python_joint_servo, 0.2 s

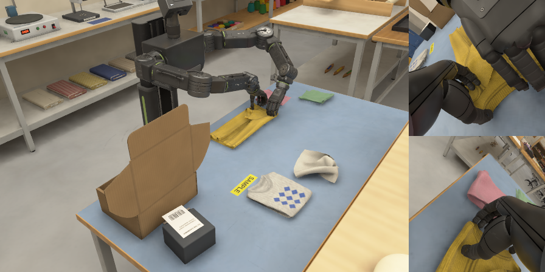R joints 90 3 -104 88 94 -40 -6, 417 178 14, 0 -1 -100, 0 100 -1, 41, tips 13 12 105, 17 65 106, 3 65 106, -10 65 102, -23 66 92. L joints 92 49 -108 89 128 -54 -67, 515 174 15, 0 -1 -100, 0 100 -1, 45, tips 13 -11 105, 18 -69 105, 3 -69 105, -11 -68 102, -24 -69 92. Torso joints 613. Base. Camera 1276 -1188 882, -56 63 -55, 76 65 -4
right.servo_j([1.562, 0.047, -1.816, 1.543, 1.632, -0.693, -0.109])
right.gripper.move(0.041)
right.move_thumb(0.013, 0.012, 0.105)
right.move_index(0.017, 0.065, 0.106)
right.move_middle(0.003, 0.065, 0.106)
right.move_ring(-0.010, 0.065, 0.102)
right.move_little(-0.023, 0.066, 0.092)
left.servo_j([1.607, 0.864, -1.882, 1.552, 2.227, -0.938, -1.175])
left.gripper.move(0.045)
left.move_thumb(0.013, -0.011, 0.105)
left.move_index(0.018, -0.069, 0.105)
left.move_middle(0.003, -0.069, 0.105)
left.move_ring(-0.011, -0.068, 0.102)
left.move_little(-0.024, -0.069, 0.092)
torso.move(0.613)
base.move(0.000, 0.000, 0.000)

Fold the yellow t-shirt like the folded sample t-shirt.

right.servo_j([1.557, 0.055, -1.820, 1.547, 1.630, -0.690, -0.114])
right.gripper.move(0.032)
right.move_thumb(0.012, 0.015, 0.105)
right.move_index(0.017, 0.060, 0.106)
right.move_middle(0.003, 0.059, 0.106)
right.move_ring(-0.010, 0.060, 0.102)
right.move_little(-0.023, 0.060, 0.092)
left.servo_j([1.599, 0.856, -1.880, 1.546, 2.227, -0.938, -1.182])
left.gripper.move(0.037)
left.move_thumb(0.013, -0.015, 0.105)
left.move_index(0.018, -0.064, 0.105)
left.move_middle(0.003, -0.064, 0.105)
left.move_ring(-0.011, -0.063, 0.102)
left.move_little(-0.024, -0.063, 0.092)
